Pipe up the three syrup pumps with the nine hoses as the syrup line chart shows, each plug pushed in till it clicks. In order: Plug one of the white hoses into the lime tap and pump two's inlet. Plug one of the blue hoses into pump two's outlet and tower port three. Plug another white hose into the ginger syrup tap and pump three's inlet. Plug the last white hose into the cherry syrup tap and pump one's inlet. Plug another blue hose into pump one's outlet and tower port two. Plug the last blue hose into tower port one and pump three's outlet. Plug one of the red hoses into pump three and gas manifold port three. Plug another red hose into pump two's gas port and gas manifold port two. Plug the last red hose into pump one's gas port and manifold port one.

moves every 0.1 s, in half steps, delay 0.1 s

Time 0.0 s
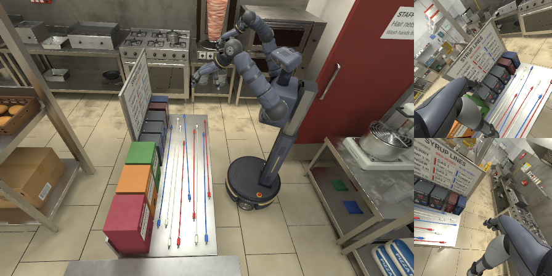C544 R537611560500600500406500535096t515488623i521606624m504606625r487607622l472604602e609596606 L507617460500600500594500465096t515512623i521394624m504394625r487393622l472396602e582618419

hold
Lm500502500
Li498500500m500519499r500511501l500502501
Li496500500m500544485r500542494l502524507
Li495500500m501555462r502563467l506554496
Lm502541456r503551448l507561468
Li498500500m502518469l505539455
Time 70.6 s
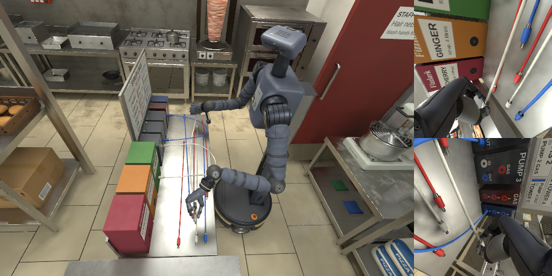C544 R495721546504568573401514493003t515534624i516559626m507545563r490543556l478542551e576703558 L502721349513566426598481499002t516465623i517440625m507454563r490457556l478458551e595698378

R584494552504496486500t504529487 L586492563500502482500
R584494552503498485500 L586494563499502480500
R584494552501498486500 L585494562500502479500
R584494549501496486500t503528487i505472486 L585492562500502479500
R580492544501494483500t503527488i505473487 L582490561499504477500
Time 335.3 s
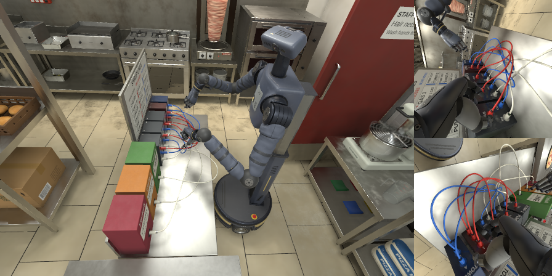C544 R475699544431564534503550414030t515516624i515578626m506543574r490540566l478540559e566687581 L479702447438578498503500400030t515484624i515422626m506457574r490460566l479461560e564700387

Rl500499501
hold
hold
hold
hold
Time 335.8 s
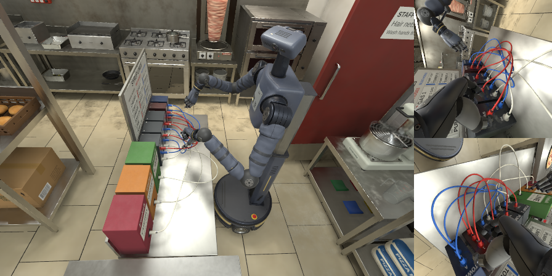C544 R475699544431564534503550414030t515516624i515578626m506543574r490540566l478539560e567687581 L479702447438579498503500400030t515484624i515422626m506457574r490460566l479461560e565699386

hold
hold
hold
hold
hold
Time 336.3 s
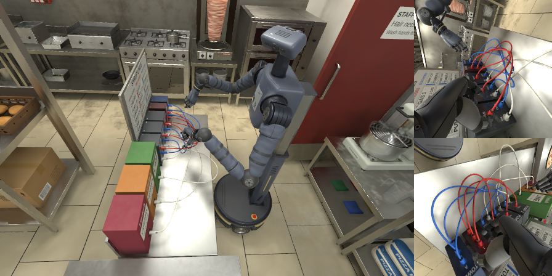C544 R475699544431564534503550414030t515516624i515578626m506543574r490540566l478539560e567687581 L479702447438579498503500400030t515484624i515422626m506457574r490460566l479461560e564699386

hold
hold
hold
hold
hold
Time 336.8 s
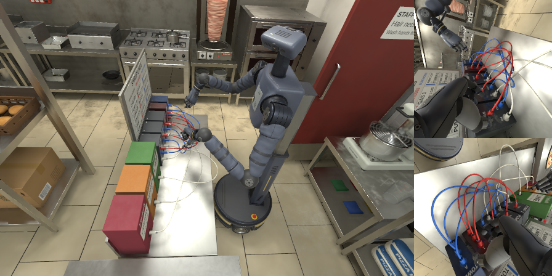C544 R475699544431564534503550414030t515516624i515578626m506543574r490540566l478539560e567687581 L479702447438579498503500400030t515484624i515422626m506457574r490460566l479461560e564699386

done
